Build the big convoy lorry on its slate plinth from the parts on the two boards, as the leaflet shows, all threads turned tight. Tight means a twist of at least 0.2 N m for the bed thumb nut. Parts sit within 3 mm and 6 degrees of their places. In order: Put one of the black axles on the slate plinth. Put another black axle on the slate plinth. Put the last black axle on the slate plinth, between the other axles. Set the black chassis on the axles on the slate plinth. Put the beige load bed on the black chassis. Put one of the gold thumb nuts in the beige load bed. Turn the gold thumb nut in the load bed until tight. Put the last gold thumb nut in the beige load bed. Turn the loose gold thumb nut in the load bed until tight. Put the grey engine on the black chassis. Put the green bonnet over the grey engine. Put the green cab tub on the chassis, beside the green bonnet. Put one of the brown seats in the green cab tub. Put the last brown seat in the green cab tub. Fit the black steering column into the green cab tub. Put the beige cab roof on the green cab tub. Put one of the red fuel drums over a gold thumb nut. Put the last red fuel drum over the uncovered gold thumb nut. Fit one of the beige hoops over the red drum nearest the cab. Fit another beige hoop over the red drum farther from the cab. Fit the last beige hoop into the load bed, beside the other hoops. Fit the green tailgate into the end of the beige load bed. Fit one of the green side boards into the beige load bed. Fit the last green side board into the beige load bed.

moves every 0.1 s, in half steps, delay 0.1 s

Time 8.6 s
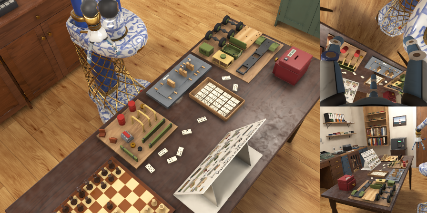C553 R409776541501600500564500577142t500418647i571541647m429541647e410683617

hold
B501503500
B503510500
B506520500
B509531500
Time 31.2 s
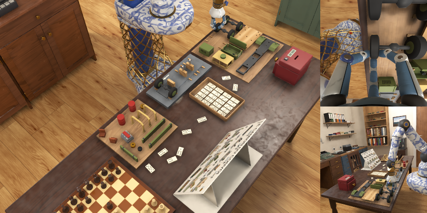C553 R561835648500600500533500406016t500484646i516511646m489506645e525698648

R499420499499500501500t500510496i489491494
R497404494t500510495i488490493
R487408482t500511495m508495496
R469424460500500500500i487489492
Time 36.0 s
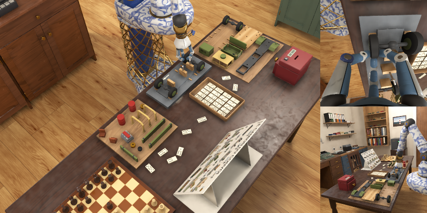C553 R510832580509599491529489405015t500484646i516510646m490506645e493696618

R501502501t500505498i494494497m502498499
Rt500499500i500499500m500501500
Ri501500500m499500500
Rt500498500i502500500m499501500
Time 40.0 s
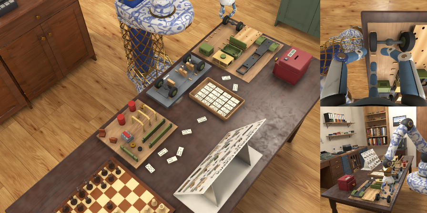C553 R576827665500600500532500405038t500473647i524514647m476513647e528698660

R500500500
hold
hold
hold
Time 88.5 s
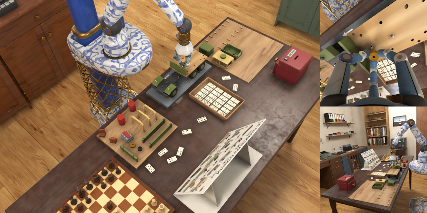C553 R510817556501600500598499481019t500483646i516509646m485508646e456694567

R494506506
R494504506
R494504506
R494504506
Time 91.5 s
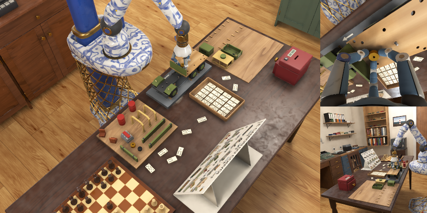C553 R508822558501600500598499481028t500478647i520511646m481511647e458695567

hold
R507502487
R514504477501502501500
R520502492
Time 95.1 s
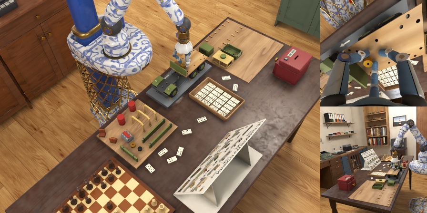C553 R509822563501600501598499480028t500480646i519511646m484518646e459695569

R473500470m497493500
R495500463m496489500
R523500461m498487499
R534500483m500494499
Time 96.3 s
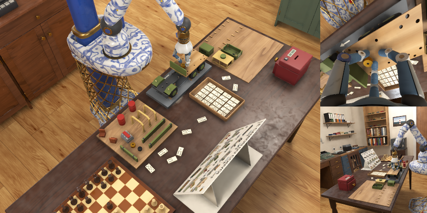C553 R509822563501600501598499480028t500481645i519511646m484518646e459695569

R472500469
R495500460m495489501
R523500461m498487499
R535500485m500495499
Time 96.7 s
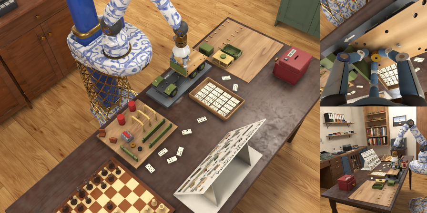C553 R508822556501600501598499480030t500478646i521511647m480511647e459695565

R528500511m501499500
R528500528m501501500
R527502533t500507498m501502500
R505500537t500511497
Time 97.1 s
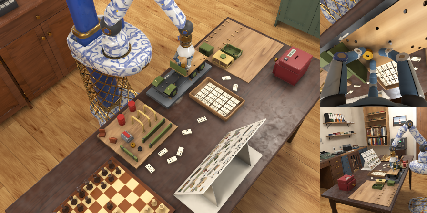C553 R512822559500600501598500480035t500469649i520511647m480510646e461696566

R477500537t500512497m500501500
R465500515
R472500489t500499500
R473500473t500497501
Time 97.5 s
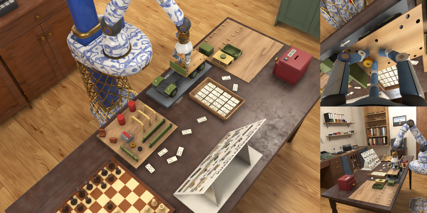C553 R509822563501600501598499480027t500480646i519511646m485518646e459695569

R472500469
R495500463m495489500
R524500462m498488499
R537500483
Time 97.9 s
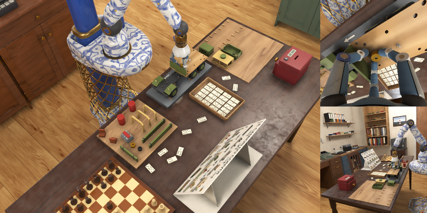C553 R508822556501600501598499480030t500478647i521511647m479511647e459695565

R528500511m501500500
R527498527
R527500533t500508498m501502500
R505502537t500511497
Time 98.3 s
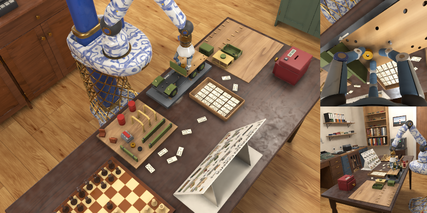C553 R513822560500600501598500480035t500469649i520511647m480511646e462697567

R477502537t500513496
R465500515t500506498
R470500490t500499500
R472500474t500497501
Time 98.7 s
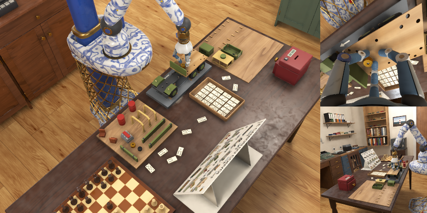C553 R509823563501600501598499480028t500481646i519511646m484518646e459695569

R472500469m497493500
R496500462m496489500
R524500462m498487499
R535500485m500495499
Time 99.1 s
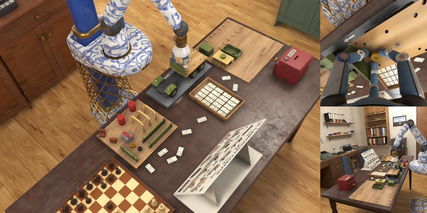C553 R508822556501600501598499480030t500478646i521511647m480511647e459695565

R528500511m501500500
R527498527
R527500533t500507498m501502500
R505500537t500511497
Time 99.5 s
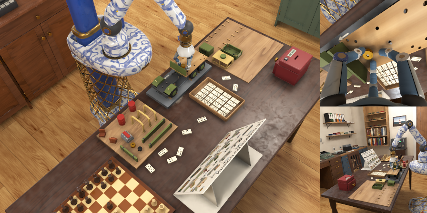C553 R512822559500600501598500480035t500469649i520511647m480510646e461696566

R480500539t500513496m500501500
R474500528t500506498
R487500513t500499500
Rt500497501
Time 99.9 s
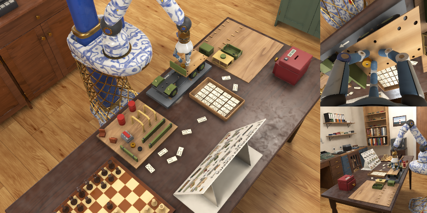C553 R510822566501600500598499480027t500480645i519511646m481513646e460695570

Rm500498500
R497500497
R490500487m499497500
R480500477
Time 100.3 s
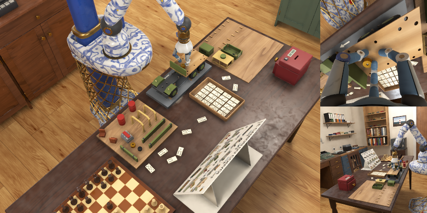C553 R509822565501600501598499480028t500478646i519511646m483514646e459695569

R473500470
R472500469m496495501
R495500460m494490501
R523500461m498488499
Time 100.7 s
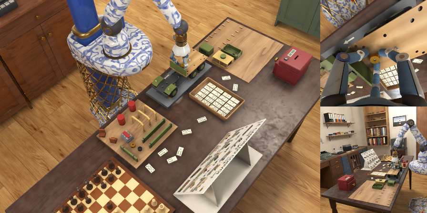C553 R506822558501600501598499480030t500478646i520511646m480515647e458694566

R535500485m499493499
R528500511i497501500m500498500
R527498527m501501500
R527500533499500499500t500506499
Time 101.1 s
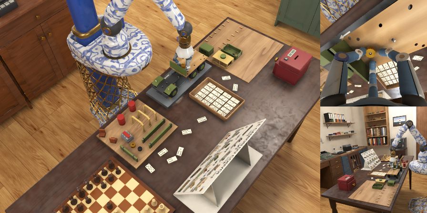C553 R511822558500600501598500480034t500470648i520511647m480510647e461696566

R507502538t500510498
R479500538t500512497
R465498515t500506498
R470500490t500499500
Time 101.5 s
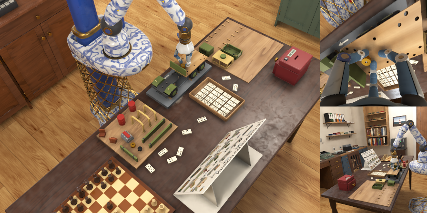C553 R510822564501600500598499480027t500480646i518511647m480513647e461696569

R472502474
R473500470m498494500
R496500462m497490500
R523500461m499488499
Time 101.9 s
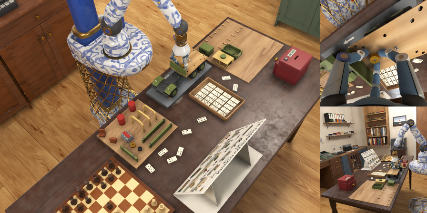C553 R506823558501600500598499480030t500478646i519511647m481516647e458694567

R534500483m499493499
R528500511i499500499m500498500
R528498528m500501500
R527500533t500507498
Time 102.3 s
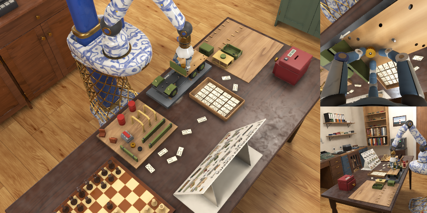C553 R511822558500600500598500480034t500469649i519511646m480510647e461696566

R505500537t500511497
R477500537t500512496
R466500517t500507498
R472500489t500499500
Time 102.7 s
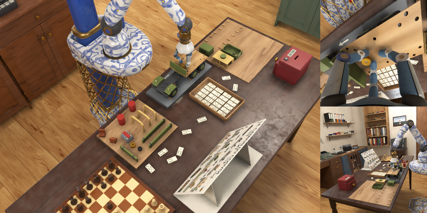C553 R510822564501600500598499480028t500481645i519511646m480515647e460695569

R472500474t500497501
R472500469m499495499
R496500462m497491500
R523500461m498488499
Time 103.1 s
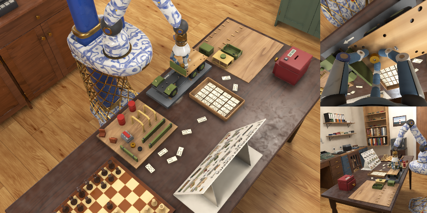C553 R506822558501600500598499481030t500478646i519511646m481516647e458694567

R534500483m499493500
R527500513m500498500
R527498527
R527500533t500506498m500501500
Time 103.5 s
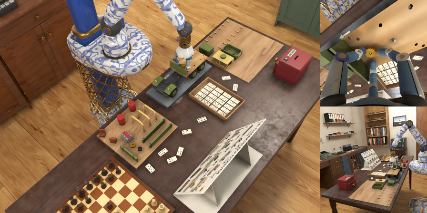C553 R511822558500600500598500480035t500469649i520511646m481510646e461696566

R505500540t500511497
R479500541t500514497
R466500517t500507498
R472500489t500499500
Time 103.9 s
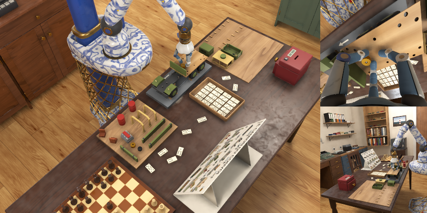C553 R510822565501600500598499480028t500481646i519511646m481515647e460695570

R472500472t500497501
R470500470m497492500
R487500476m495489500
R506500480m493484500
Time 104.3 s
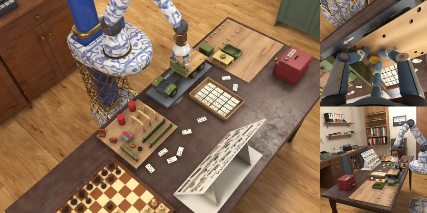C553 R506822559501600500598499481031t500478647i519511646m482519647e458694567

R513500487m497487499
Rm500496500
Rm501502500
hold
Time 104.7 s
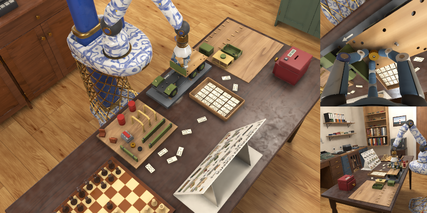C553 R508823558501600500598499480028t500478647i519511646m479508646e459695566

Rm501503500
hold
hold
R501500501497490503500t500502499i498499499m503499499
R501500501494476506500t500506498i494496498m507497497
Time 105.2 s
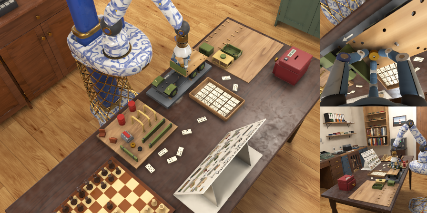C553 R508823558501600500598499481028t500478647i519511646m481511646e459695566

R501500501494464508500t500502500i499499500m502499500
R501500501493458510500t500499501i501500501m499501501
R501500501491462508500t500497501m497502502
R501500501493474507500t500502501i502501501m501500501
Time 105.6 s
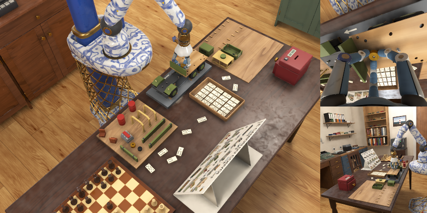C553 R508823558495600494599506510025t500479647i518510646m482510646e461696568

R500500500496486504500t500505500i501501500m504498500
Rm505497500
Rt500501499m505497500
Rt500506497i495497498m505497497
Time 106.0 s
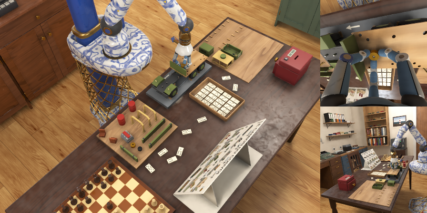C553 R508823558494599491598508516023t500481647i519511646m485509647e462696568

Rt500515493i484491492m516491490
Rt500519491i480488489m520488486
Rt500520490i479488488m522487485
Rt500521489i477487486m524485483
Rt500523487i475485483m526484481
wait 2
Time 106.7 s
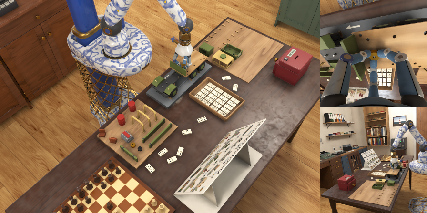C553 R508823558493599491598508516017t500484646i516509645m487508646e462696568

R501498501501514499500
R501498501500528497500
R501498501499536496500
R500498503497536497500
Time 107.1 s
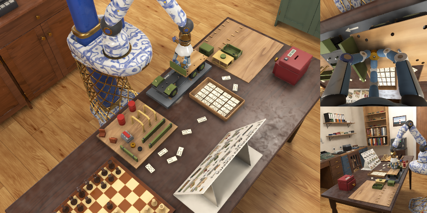C553 R508823558494600492600506500017t500484646i517507645m488509646e462696569

R501498501497536497500i473488483m524483481
R501498501497536497500
R501498501499536496500i472491483m522480481
R501498501499536496500
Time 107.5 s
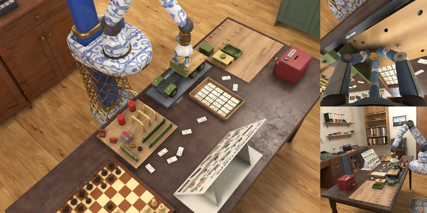C553 R508823558493600493597505475017t500484646i518505645m489512646e462696571

R501498501497536497500i471493483m521477481
R501498501497536497500
R503498500497536497500i470495483m521476481
R501498499496534496500
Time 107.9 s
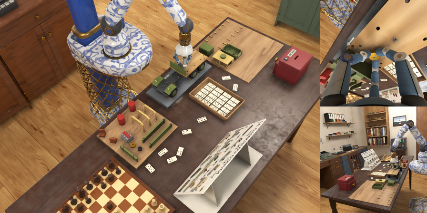C553 R508823558493599493587502451017t500484646i517504645m489512646e463696573

R501498499497522497500i470496483m520475480
hold
Ri469498483m520474480
hold
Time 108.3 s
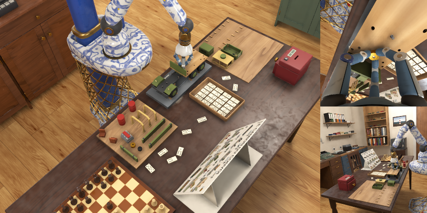C553 R508823558493599492583501444017t500484646i517504645m489511646e463696573

Rt500517491i476495487m518480485
Rt500506497i492499497m506493496
Rt500499500i501500500m500501500
Rt500499500i501501500m499501500
Rt500499500i501502500m498501500
Rt500499500
R500500500i500502500m498500500
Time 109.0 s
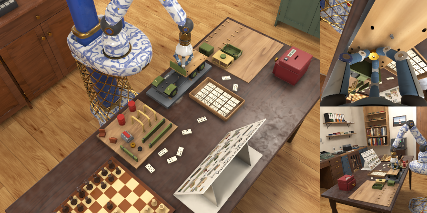C553 R508823558494599492582501443023t500480647i520505645m487513646e463696574

Rt500500499
R500500500500498500500
R500500500501486501500m498500500
R500500500503472503500i499499500
R500500500504452504500i498498500
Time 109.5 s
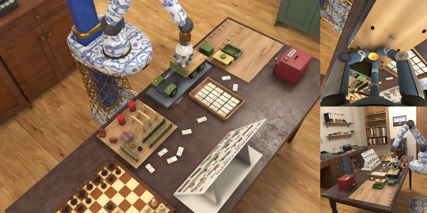C553 R508823558494599492586501449024t500480646i520506645m486513646e463696573

R499500499504436504500m501500500
R500498500504428504500m501500500
R500498500504432504500
R500500500504446504500t500501500i498499499
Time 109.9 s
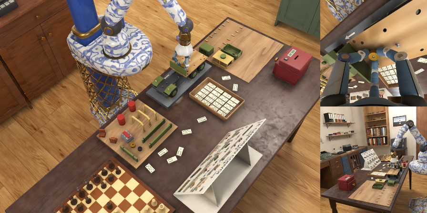C553 R508823558494600492600505493023t500480646i519505646m486513646e462696569

R500500500501464504500t500502500i499505501m499496501
R500500500500482503500t500504501m501495501
Rt500499500m502495500
Rt500501500i499501500m501498499
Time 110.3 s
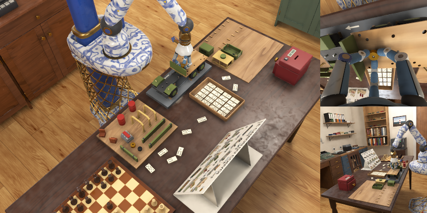C553 R508823558494599492599507515022t500481647i518509646m485510647e462696568

Rt500510495i488493494m511492493
Rt500518491i479489488m519487487
Ri480489488m520487487
Ri482489489
hold
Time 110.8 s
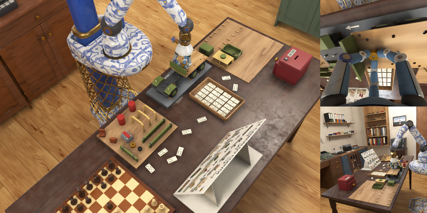C553 R508823558494599492599507515018t500483646i515509645m487510646e462696568

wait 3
R499496501
hold
hold
R499496499500512497500t500520489i479486486m523484484
R499496499500526497500t500522488i476485484m525483481
R500496500497534497500t500521489i477486485m523483483
R499496501497536497500t500522488i475486484m523482482
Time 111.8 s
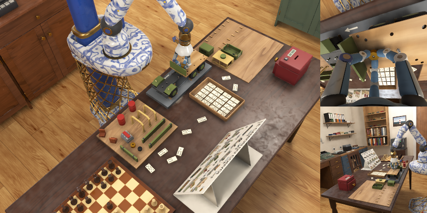C553 R508823558494600492600506500017t500483646i516507645m490511645e462696569

R499496501497536497500t500523487i473486482m523480481
R499496501497536497500i472487482m522479481
R500496503497536497500i471489481m520478481
R500496503499534496500i469490481m518477482
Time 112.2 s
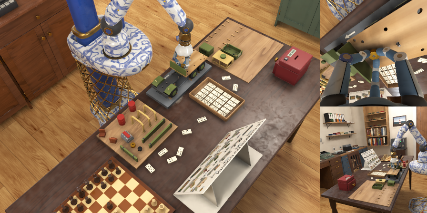C553 R508823557494599492597504475018t500483646i518505645m493512645e462696571

R500496503500526497500
R501496504499518499500i469492481m517475482
R501496504499514499500
R500500500500496500500i468492481m516474482
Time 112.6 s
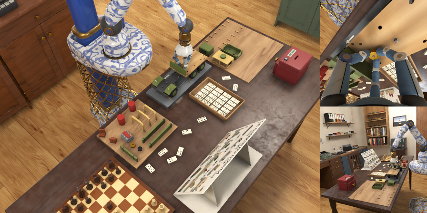C553 R508823558494600492592503461018t500483646i518505645m492512645e462696572

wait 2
Rt501523486i468492481m516473482
hold
Rt500513493i482494491m512487491
Rt500501499i498499499m501499499
Rt500499500i501500500m499500500
Rt500499500i501501500m498500500
Rt500498500i501501500m498500500
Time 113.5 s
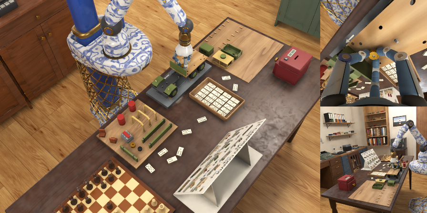C553 R508823558494600492594503465023t500480646i520506646m490514646e462696571

Ri501502500
Rm498500500
Rt500499500m499500499
Rt500500499
Rt500501500i501501500
Rt500501500
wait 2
R500474500t500499500
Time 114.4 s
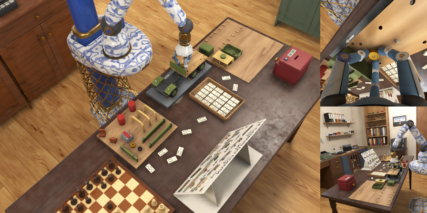C553 R508823558494600492594503465025t500480646i521508645m488514645e462696571

R499444499
R496414496i499501500m496500501
R492404486500498500500t500499501i499502501m494499502
R473430453503496500500t500499501i499503501m493499502
